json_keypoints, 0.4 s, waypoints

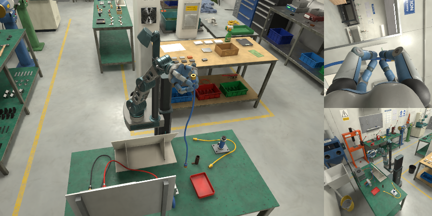R -114 667 755, -25 96 12, 81 14 57, 14, tips 0 -16 155, 17 0 156, 0 17 156, -16 0 155. Base. Camera 194 1364 1271, -19 -73 -66, -98 22 4
{"arm": {"points": [-84.2, 551.8, 740.3, -128.0, 664.7, 745.0, -100.5, 669.5, 764.5], "thumb": [0.0, -15.7, 154.8], "index": [17.4, 0.0, 155.7], "middle": [0.0, 17.3, 155.7], "ring": [-16.0, 0.0, 155.4]}, "base": [0.0, 0.0, 0.000]}

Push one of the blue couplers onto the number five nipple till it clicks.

{"arm": {"points": [-84.2, 551.7, 740.4, -122.5, 665.5, 749.1, -106.0, 668.4, 760.9], "thumb": [0.0, -7.3, 150.2], "index": [-0.9, 0.0, 145.8], "middle": [0.0, -0.9, 145.7], "ring": [0.2, 0.0, 146.1]}, "base": [0.1, 0.0, 0.000]}
